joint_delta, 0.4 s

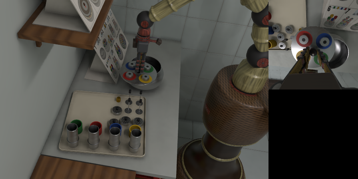R joints 15 16 26 91 1 47 -7, 589 -144 187, 0 1 -100, -14 -99 -1, 28. Torso joints 251. Camera 883 1023 1168, -17 -70 -69, -98 15 9

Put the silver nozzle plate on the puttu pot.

R506491505512498495495472
